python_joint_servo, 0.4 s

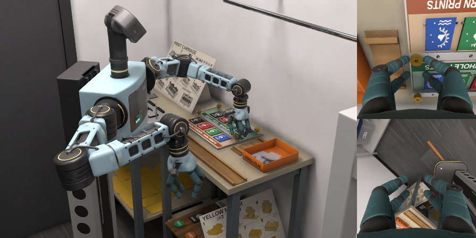R joints 89 88 -78 137 90 -91 -131, 364 -298 191, 17 0 -98, -98 0 -17, 30, tips 19 -23 131, 19 23 131, -19 23 131, -19 -23 131. L joints 42 75 -54 99 -103 82 153, 435 413 30, -1 0 -100, -67 74 0, 27, tips 19 21 131, 19 -22 131, -19 -21 131, -19 21 131. Torso joints 734. Base. Camera 636 -1456 1018, -22 87 -44, 97 24 -2
right.servo_j([1.557, 1.539, -1.367, 2.394, 1.577, -1.585, -2.291])
right.gripper.move(0.030)
right.move_thumb(0.019, -0.023, 0.131)
right.move_index(0.019, 0.023, 0.131)
right.move_middle(-0.019, 0.023, 0.131)
right.move_ring(-0.019, -0.023, 0.131)
left.servo_j([0.734, 1.309, -0.936, 1.725, -1.790, 1.425, 2.676])
left.gripper.move(0.027)
left.move_thumb(0.019, 0.021, 0.131)
left.move_index(0.019, -0.022, 0.131)
left.move_middle(-0.019, -0.021, 0.131)
left.move_ring(-0.019, 0.021, 0.131)
torso.move(0.734)
base.move(0.000, 0.000, 0.000)

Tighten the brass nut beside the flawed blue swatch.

right.move_index(0.019, 0.024, 0.131)
left.servo_j([0.719, 1.321, -0.926, 1.731, -1.790, 1.421, 2.916])
